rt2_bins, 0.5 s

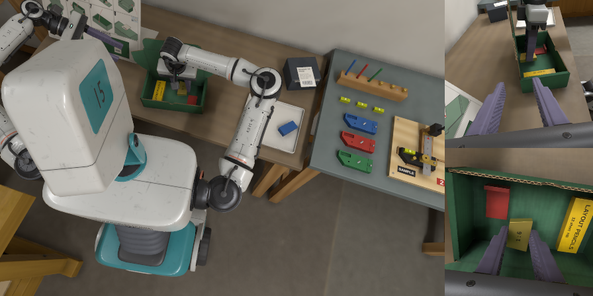R 481 -25 35, 17 0 -99, -3 100 0, 36. L 513 210 147, 2 -86 -50, -100 -2 0, 46. Base. Camera -96 -227 929, 37 1 -93, 15 -99 5

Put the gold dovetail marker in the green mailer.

0 128 129 120 128 126 128 164 128 128 128 128 128 128 163 128 128 128
